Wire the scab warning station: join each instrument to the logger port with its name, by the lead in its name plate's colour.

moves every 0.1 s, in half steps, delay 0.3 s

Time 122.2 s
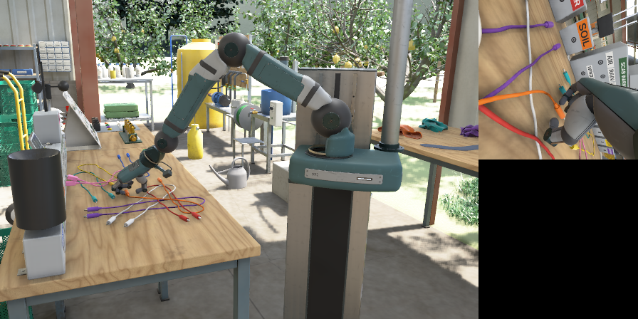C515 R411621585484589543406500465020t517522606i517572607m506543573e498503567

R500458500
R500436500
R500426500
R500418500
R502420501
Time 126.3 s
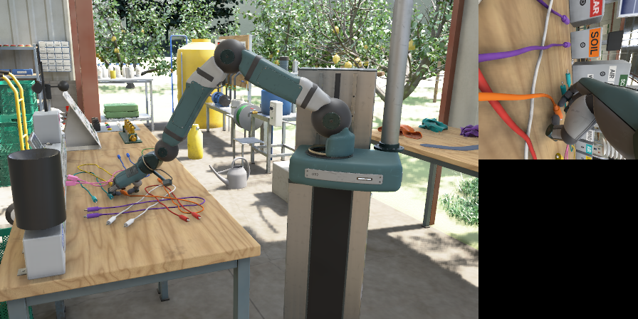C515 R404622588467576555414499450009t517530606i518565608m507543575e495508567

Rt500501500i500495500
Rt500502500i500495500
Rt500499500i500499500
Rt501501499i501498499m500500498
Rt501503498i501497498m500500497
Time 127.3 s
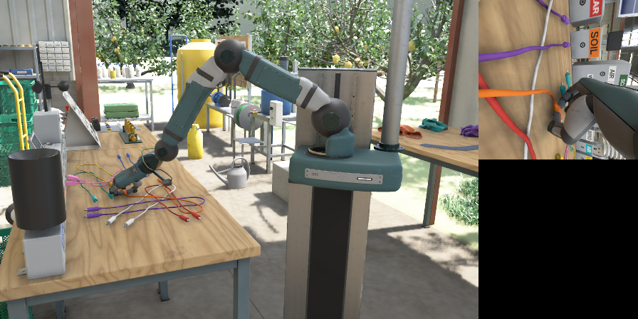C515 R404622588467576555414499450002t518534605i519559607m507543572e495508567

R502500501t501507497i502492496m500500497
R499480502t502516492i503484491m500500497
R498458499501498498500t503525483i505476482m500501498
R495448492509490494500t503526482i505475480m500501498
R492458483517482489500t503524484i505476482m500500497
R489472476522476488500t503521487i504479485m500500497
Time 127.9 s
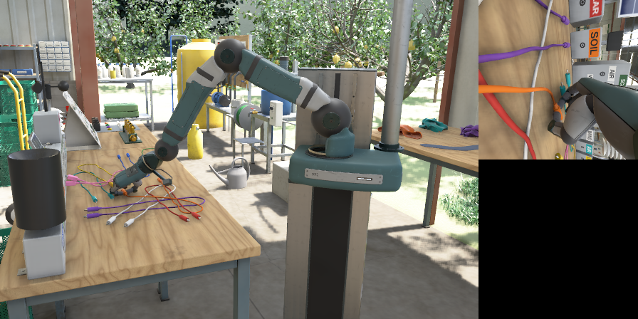C515 R404621588467577555414500450001t518535605i519558608m507543566e496507567

R486484474522474488500t502517490i503482488
R487492472522472488500t502514492i503485490m500501498
R488498471523472486500m500501499
R488498471524472489500
R486498470522470488500
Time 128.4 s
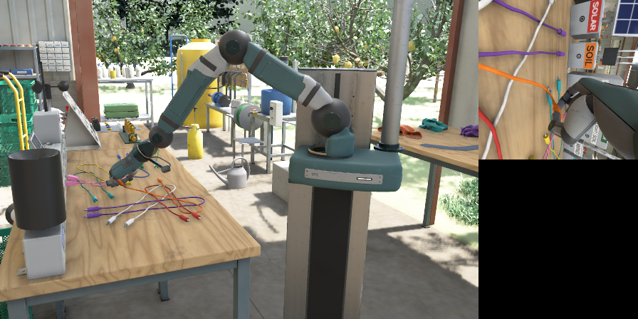C515 R402612584464571560423514438001t517535606i519558609m507544562e499502564

R486498470522470488500
R489498469522470488500
R489498469521470490500m500500501
R489498466521470490500
R487496468521470490500
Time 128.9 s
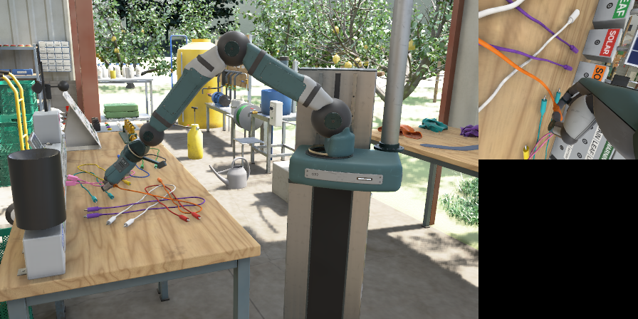C515 R398611576455563564443535426002t518535606i518558609m507545561e498503560

R489496466520470491500
R490496467520470491500
R491496466520468491500
R490496465521468490500
R490496465518468490500
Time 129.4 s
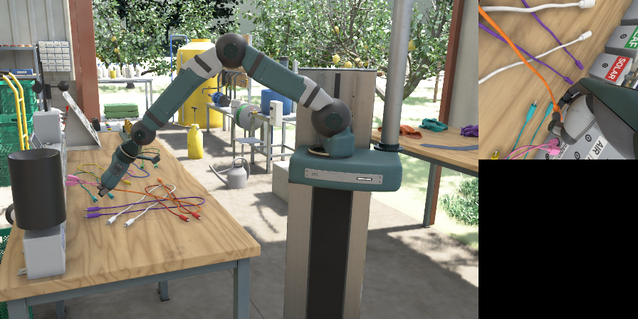C515 R395610568443555561468554422002t518535606i518558609m507545562e497504556

R490496465518468490500
R489496462517468492500
R489498462517468492500
R486502462517468492500
R481508464513472494500
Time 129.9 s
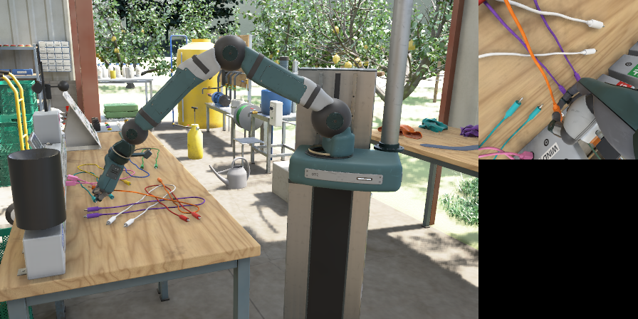C515 R392608559432550553495569428002t518535606i518558609m507545562e496505552

R474516466510478495500
R469522475507486497500
R471524481
R482516491t502516491i504483488
Rt501514493i503485490
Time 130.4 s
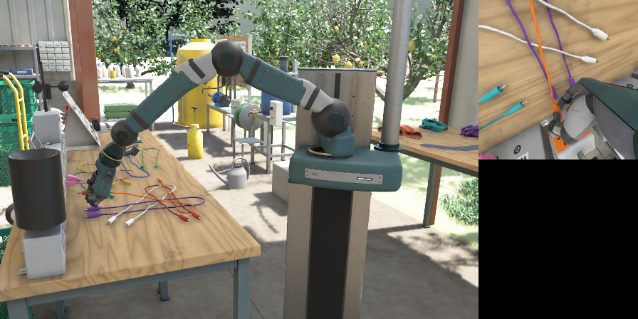C515 R387610550423548541516578439002t518535606i518558609m507545562e493510548

hold
hold
hold
hold
R500500500
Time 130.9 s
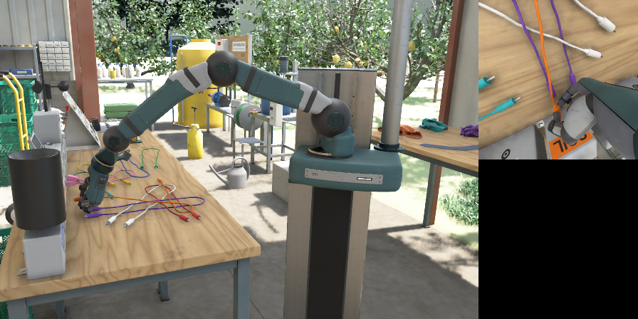C515 R383613547422548540518578440002t518535606i519558609m507545562e490516547

hold
hold
R495500497
R491500492
R489500491
R492500495500500500500
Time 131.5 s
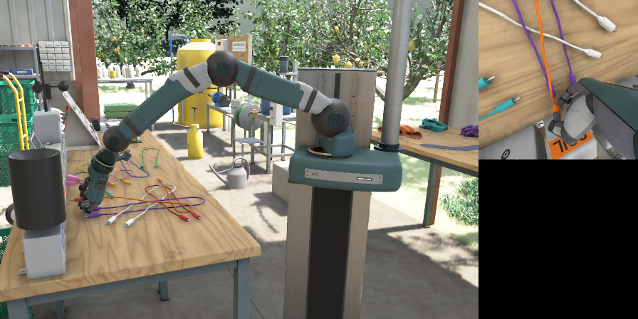C515 R383613547422548540518578440001t517535606i519558609m507545562e490516547

R492498497
R492500497
R491500496
R492500497
hold
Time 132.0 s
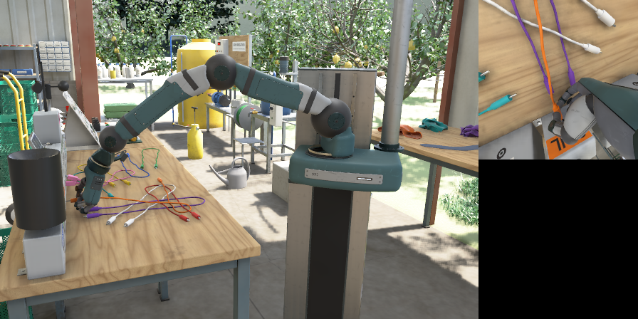C515 R380613546422548539518578440001t517535606i519558609m507545562e489518547

Rt502515492i503483488
Rt503518490i504481485
Rt503521487i504478482
Rt504524484i506477480
Rt504527482i506475478
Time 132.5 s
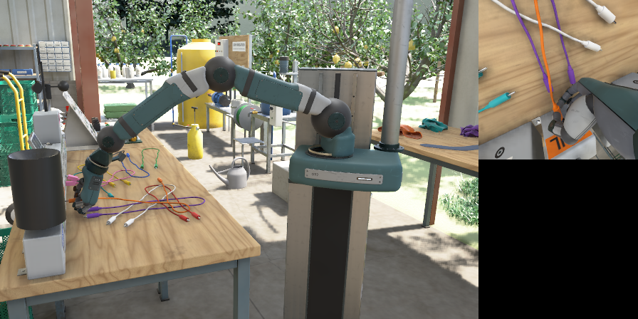C515 R379613545422549539518578440002t517535606i519558609m507545562e489520546

R498498499t505529479i507473475
hold
hold
R494498498
R492496497
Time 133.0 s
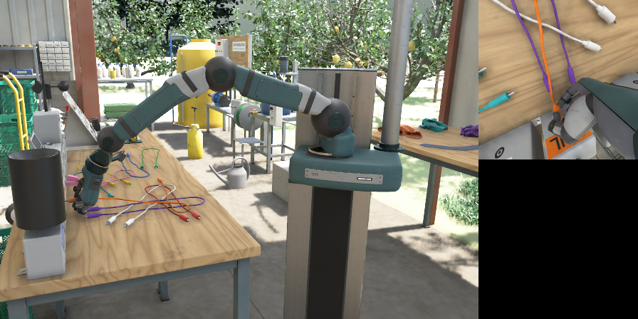C515 R379613545422549539518578440001t518535607i519558609m507545562e489520546

R489496498
R488496497
R488496497
R486494496
R483496496501498503500
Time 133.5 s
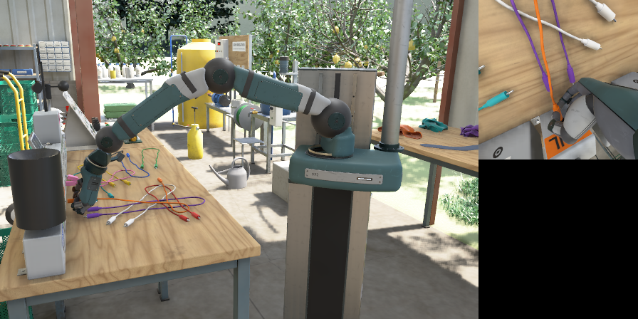C515 R379613545422549539519578440001t518535607i519558608m507545562e489520546

R483494496
R482494495
R479494496i507473478
Rt502529476i506474480
R484494499
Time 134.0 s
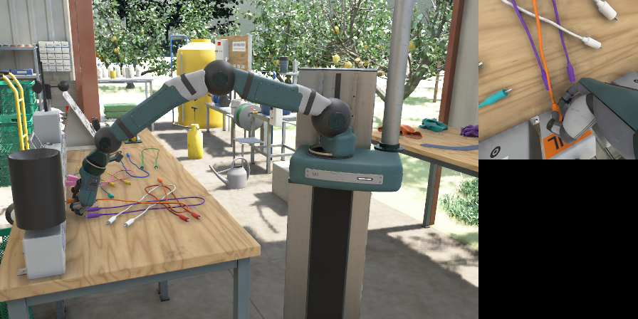C515 R378614544422549538519578441001t520535607i519558607m507545562e488522546

hold
hold
Rt499528478i506473477
hold
hold
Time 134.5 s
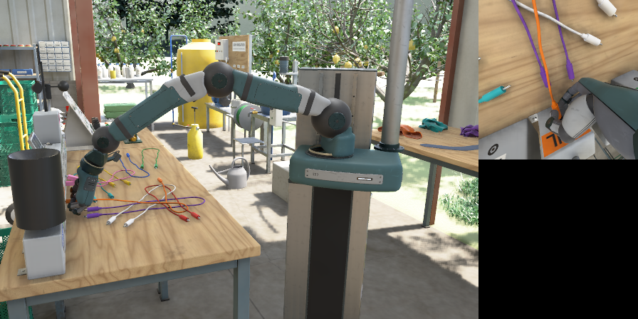C515 R376613544421549538519578441001t523536606i519558608m507545562e488523546

hold
hold
R499496504499502502500
R507494507
R506496506i506472476
R502496501i507472474
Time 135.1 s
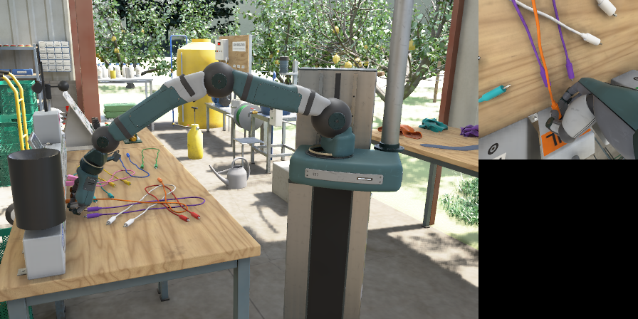C515 R376613544421549538519578441001t523536607i519558608m507545562e488523546

R498494499
R497492501
R493494503
R492494505
R491498503t501526479i508471472
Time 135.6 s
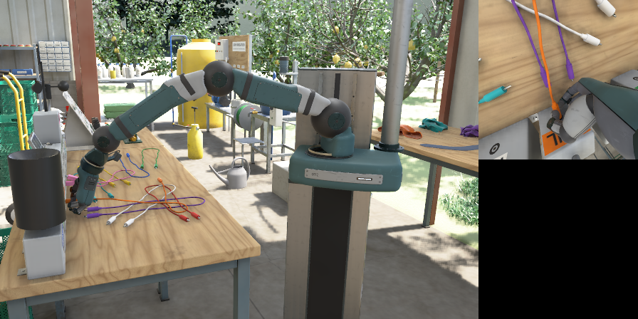C515 R377613544422549539519578440001t521537607i518559609m507545562e488522546

R492500502
R491500499
R493500496
R492498495t501526481i508470474
R491496496
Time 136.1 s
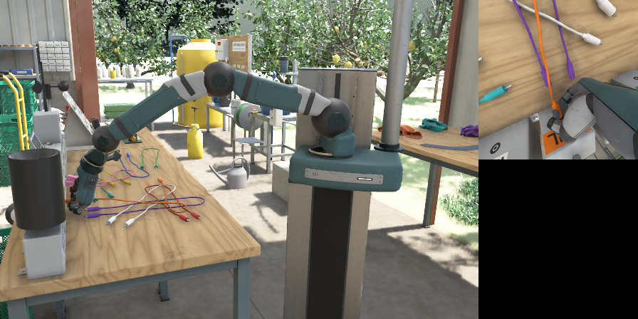C515 R376613544422549539519578441000t521537606i518560609m507545562e488523546

hold
R488496500
hold
hold
R499494502
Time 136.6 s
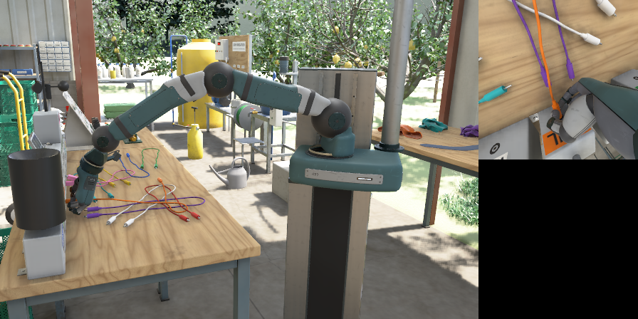C515 R376613544422549539519578441000t521537606i518560608m507545562e488523546

R507494504
R503494502t500525481i508470472
R501494498
R497492498
R494490498
R491492499
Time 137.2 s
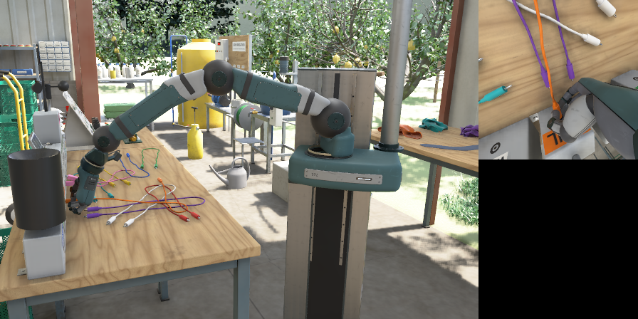C515 R377613544421548539519578441000t520537607i518560609m507545562e488522546

R489494502
R487496501
R487498498
R488498497t501525482
R489498495
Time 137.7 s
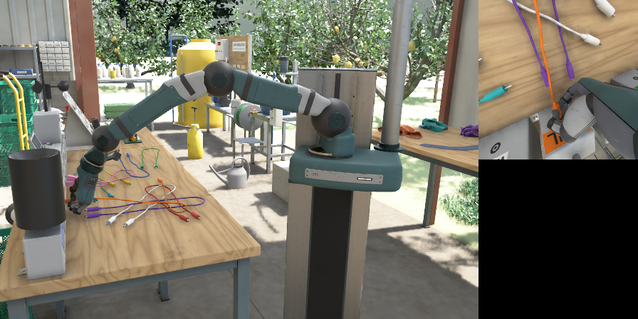C515 R376613544422549539519578441000t520537606i518560608m507545562e488523546

R489496495
R487494494
R486494496
Rt502527478i507471477
R485494497
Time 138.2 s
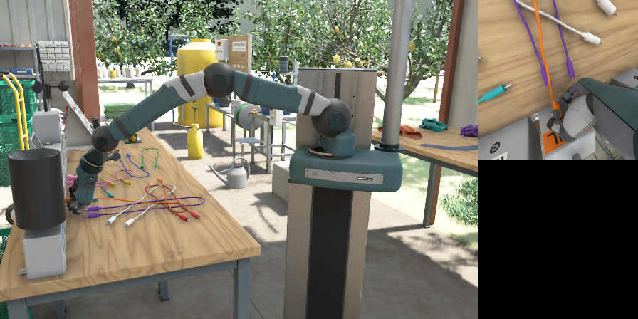C515 R376613544422549539519578440001t521537606i518560608m507545562e488524546

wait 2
R494496498499500502500
R502498501500500500500
R503500502
R506500502
R506500502
